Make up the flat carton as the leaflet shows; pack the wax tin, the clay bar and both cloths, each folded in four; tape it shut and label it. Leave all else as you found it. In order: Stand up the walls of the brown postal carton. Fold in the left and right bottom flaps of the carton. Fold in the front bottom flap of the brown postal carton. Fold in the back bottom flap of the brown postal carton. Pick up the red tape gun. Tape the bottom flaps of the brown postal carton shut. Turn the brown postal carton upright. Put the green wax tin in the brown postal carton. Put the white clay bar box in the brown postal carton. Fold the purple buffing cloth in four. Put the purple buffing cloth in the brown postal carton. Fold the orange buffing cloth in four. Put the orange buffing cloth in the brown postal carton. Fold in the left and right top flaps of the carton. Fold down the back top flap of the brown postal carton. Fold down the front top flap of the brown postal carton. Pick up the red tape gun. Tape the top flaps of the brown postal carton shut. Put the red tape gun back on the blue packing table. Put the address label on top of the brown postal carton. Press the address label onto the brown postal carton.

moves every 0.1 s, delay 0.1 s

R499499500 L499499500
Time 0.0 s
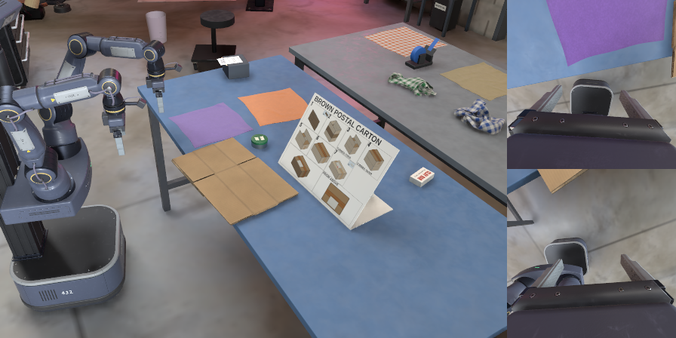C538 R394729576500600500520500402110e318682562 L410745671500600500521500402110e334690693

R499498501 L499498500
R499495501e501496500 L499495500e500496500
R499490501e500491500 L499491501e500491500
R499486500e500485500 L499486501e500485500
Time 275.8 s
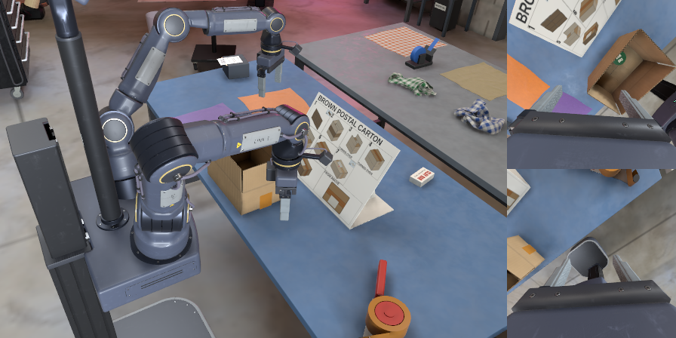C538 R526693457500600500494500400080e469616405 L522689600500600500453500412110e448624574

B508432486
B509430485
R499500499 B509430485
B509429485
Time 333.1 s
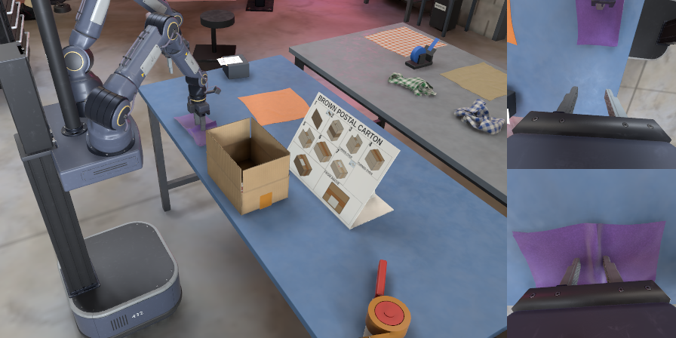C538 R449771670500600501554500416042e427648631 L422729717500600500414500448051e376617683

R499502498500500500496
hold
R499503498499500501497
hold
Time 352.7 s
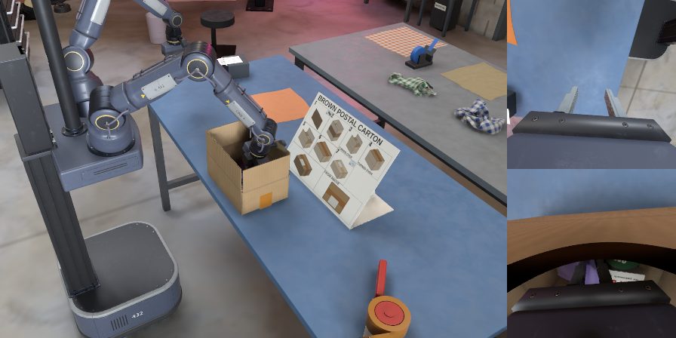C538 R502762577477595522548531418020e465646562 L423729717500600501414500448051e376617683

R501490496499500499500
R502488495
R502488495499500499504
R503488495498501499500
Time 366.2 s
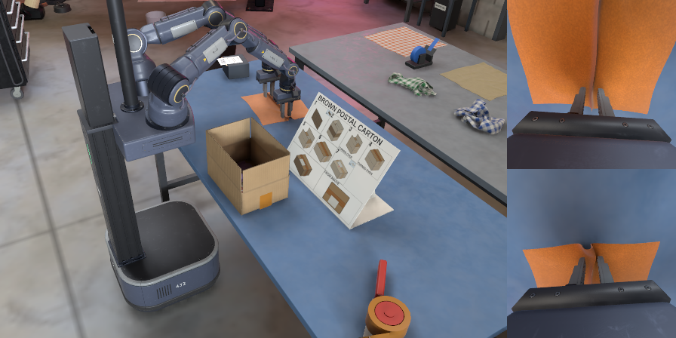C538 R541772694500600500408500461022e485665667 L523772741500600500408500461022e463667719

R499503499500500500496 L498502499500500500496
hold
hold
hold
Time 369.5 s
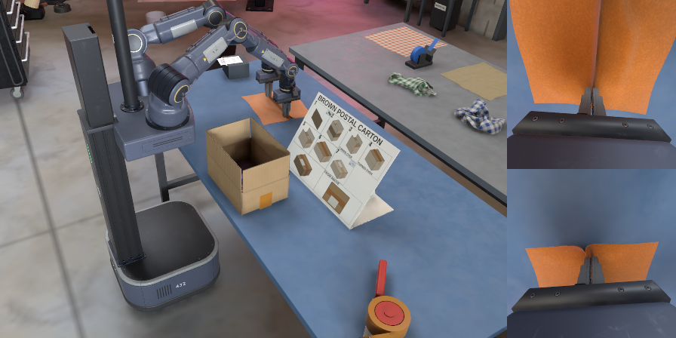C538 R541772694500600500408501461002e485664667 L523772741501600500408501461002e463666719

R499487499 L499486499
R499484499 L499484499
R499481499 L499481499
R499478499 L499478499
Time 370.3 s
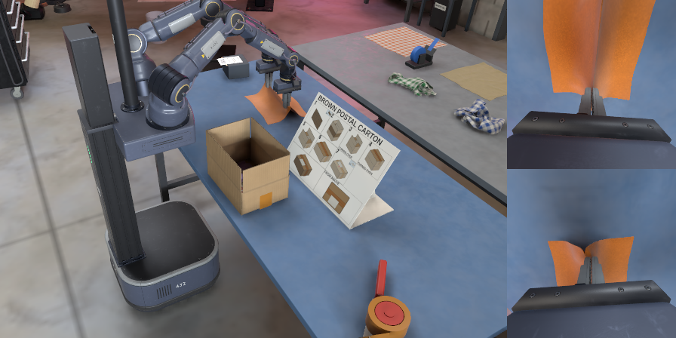C538 R541758694500600500408500461002e482655665 L522758741500600500408501461002e460657717

R499476499 L499476500
R499477499 L499477500
R500476499 L499476499
R500476499 L499476499
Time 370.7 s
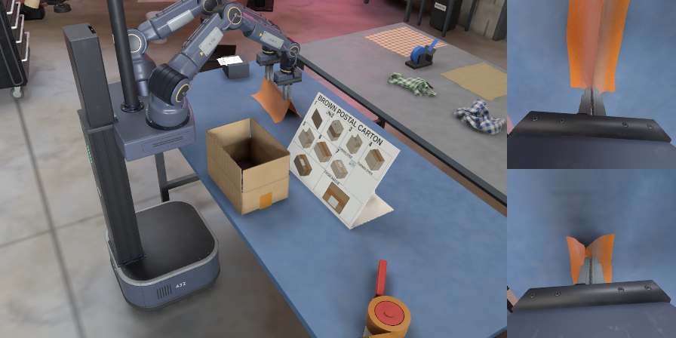C538 R541749694500600500408500461002e480649664 L523749741500600500408500461002e458651716

R499476500 L498476499
R499478500 L499478500
R499486499 L499486500
hold
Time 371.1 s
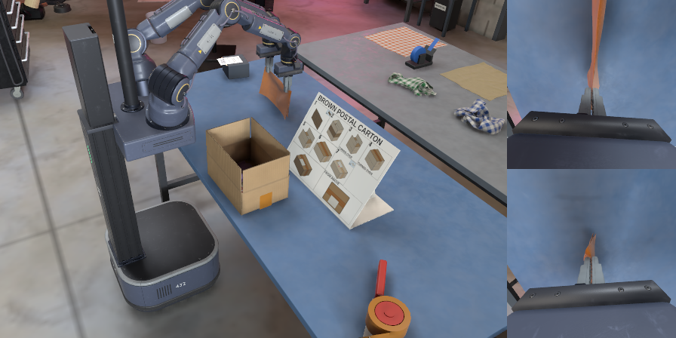C538 R541739694500600500408500461002e478644662 L523739741500600500408500461002e455646716

R499499499 L499499499
hold
hold
hold
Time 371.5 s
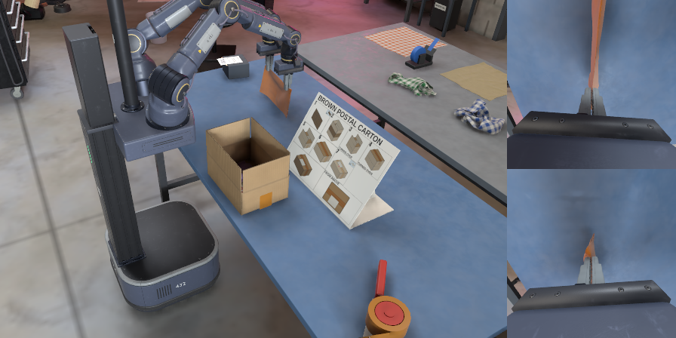C538 R541738694500600500408500461002e478644662 L523738740500600500408500461002e455646716

L499499500
hold
hold
hold
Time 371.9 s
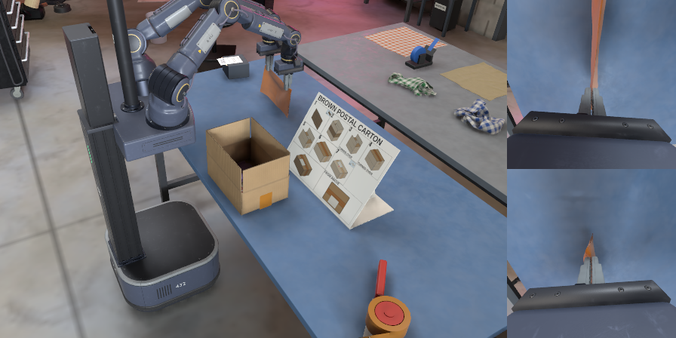C538 R541738694500600500408500461002e478644662 L523738741500600500408500461002e455646716

hold
hold
hold
hold
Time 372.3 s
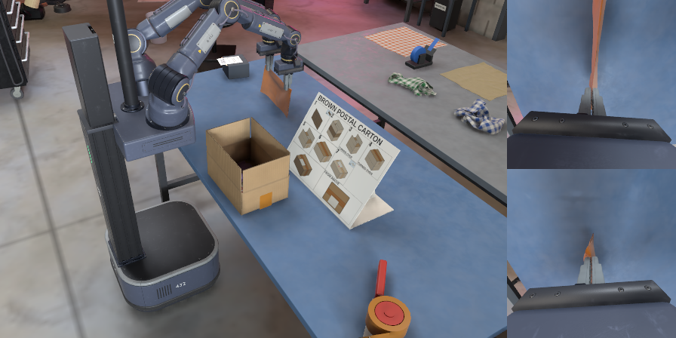C538 R541738694500600500408500461002e478644662 L523738741500600500408500461002e455646716

hold
hold
R496504498501500498500 L495503498501500498500
R492508496501500496500 L492508496502500496500
R489508496502500495500 L490508495502500495500
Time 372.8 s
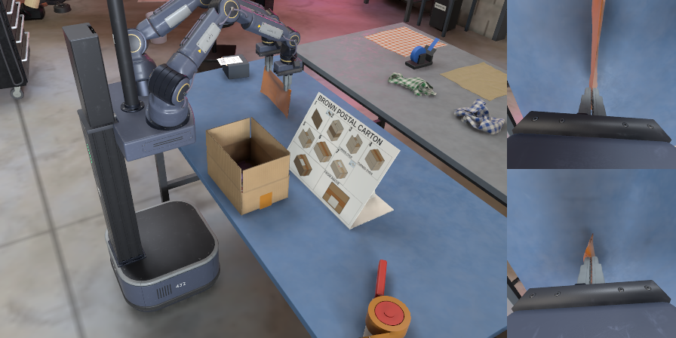C538 R540739694501600501408502461002e477643662 L522739740502600501408502461002e455645716

R490506495502500495500 L489506495502500495500
R490505495502500496500 L490504496502500495500
R490504495502500496500 L490505496502500496500
R489504496502500495500 L489505495502500496500
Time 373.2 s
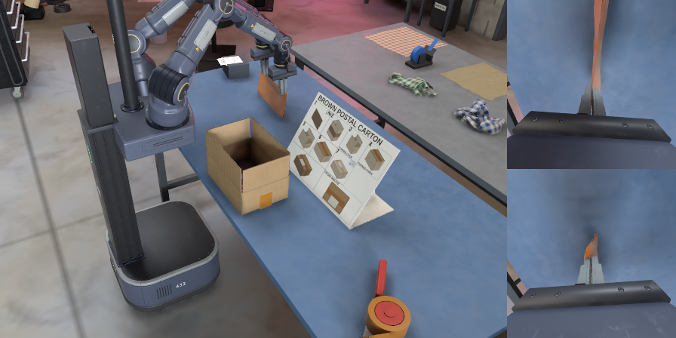C538 R536742692508600504408509461002e473639662 L518742739509600504408510461002e452640714

R489505495502500495500 L489505495502500496500
R488506494502500495500 L488505495502500495500
R488506494502500495500 L487507494502500495500
R487507494502500495500 L486507494503500495500
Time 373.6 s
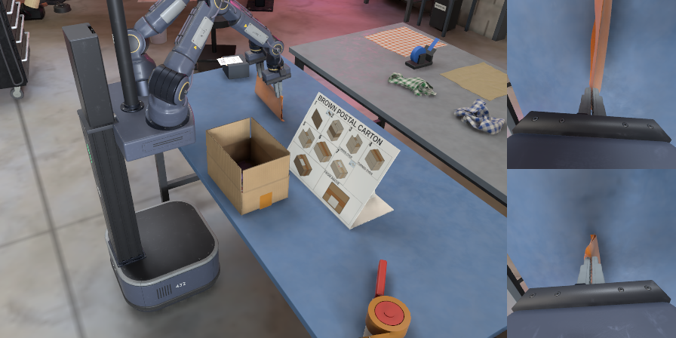C538 R532745690515599507409516461002e469636662 L513744737515599506409516461002e449635713

R486507494502500495500 L486507494503500495500
R486507494502500495500 L487506494502500495500
R487507494502500495500 L487507494502500495500
R487507493502500495500 L487507494502500495500
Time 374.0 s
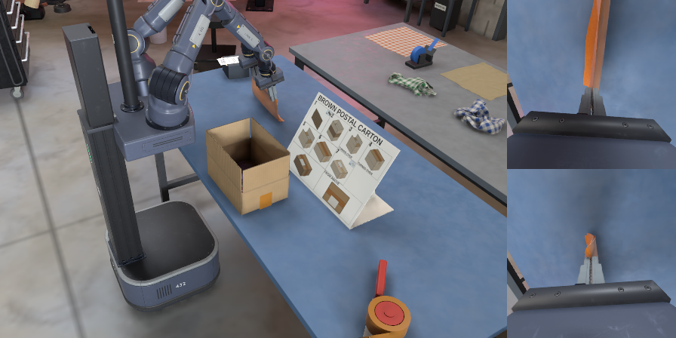C538 R526748688522597509411524462002e465633661 L508748734522597510411524462002e446632712

R487507494502500495500 L487507494502500495500
R487508494502500495500 L487508495502500495500
R488510494503501495500 L488510495503500495500
R488510495503500494500 L488511495503500494500
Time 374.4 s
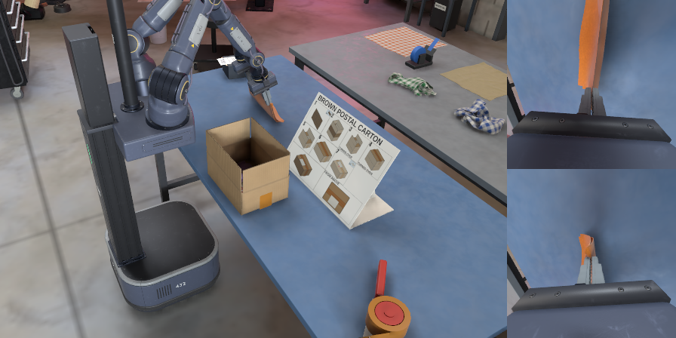C538 R521751686529595512413531462002e463631661 L503751732529595512413532463002e445630710

R488510494502500494500 L488511494503500494500
R488510495502500494500 L488510495502500494500
R488511495503500494500 L488510495502500495500
R488510495503500495500 L488510495502500495500
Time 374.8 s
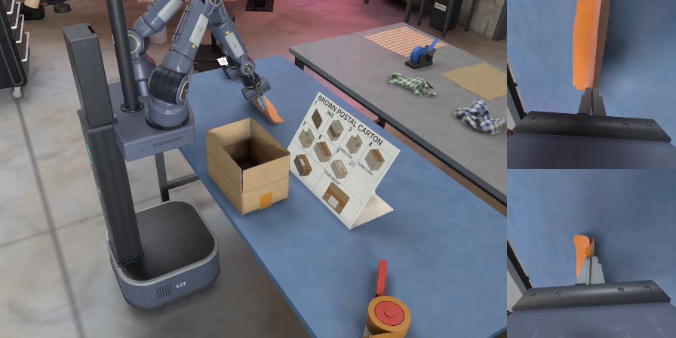C538 R517756684537592516416540464002e463631661 L498756730537592516416540464002e446631708

R489510494502500495500 L488510494503500494500
R489510495502500495500 L489510495503500494500
R489510495502500495500 L490510496502500495500e507509501
R490510495503500495500 L490510495502500495500e507510503
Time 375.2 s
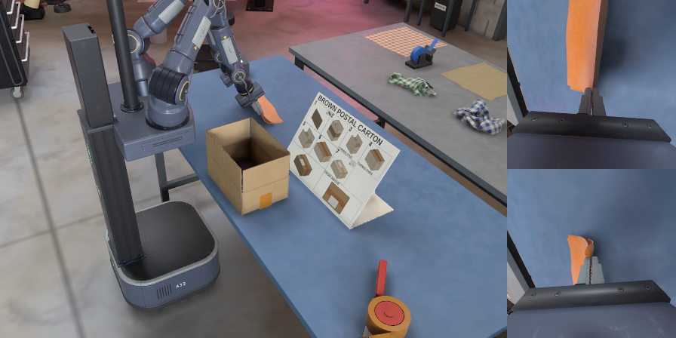C538 R512760682543588518419547465002e465633662 L494760729544588519419548466002e449633706

R490510495503500494500 L489510495502500495500
R490510495503500494500 L489510495503500494500
R489510495502500495500 L489510496502500494500
R490510495502500495500 L490510496502500495500
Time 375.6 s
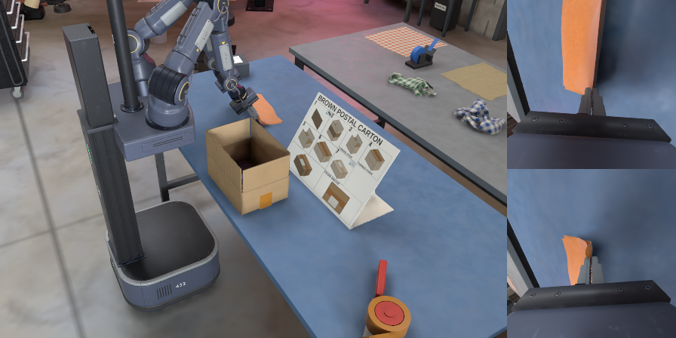C538 R508765680550584522423555467002e468637663 L490765727550584522423555467002e452637707

R491509496502500495500 L491509496502500496500
R495506497 L494506497
hold
hold
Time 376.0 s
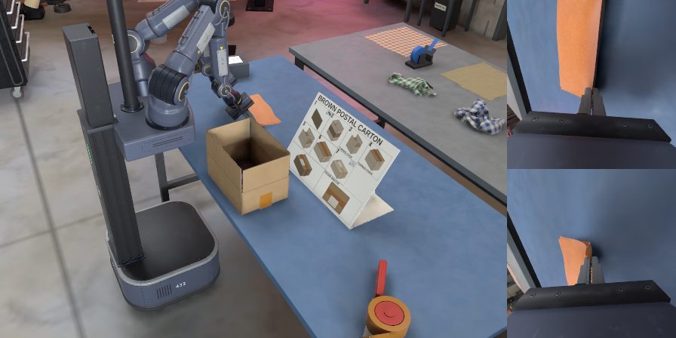C538 R505768679554581523426559468002e469642667 L487768726554581523426559469002e455642706

R499499500
R499499500500500500510 L500499500500500500510
R499499499500500500507 L500499500500500499507
R500499499
hold
L499499499
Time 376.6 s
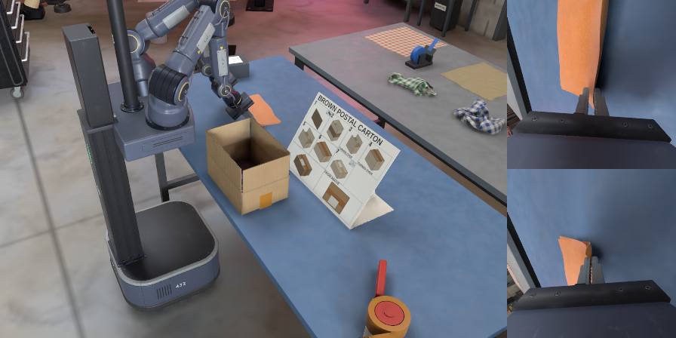C538 R505768679554581523426559468005e469642667 L487768726555580523426559468011e455643707

R499499500
R499499500500500500510 L499499499500500500509
L499499500
hold
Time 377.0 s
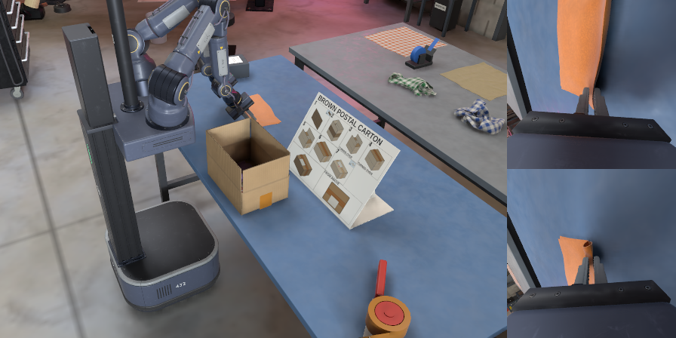C538 R505768679554581523425559468008e469642667 L487768726555580523426559468009e455643707

hold
hold
hold
R498498499 L498498499
R493496496 L493496496
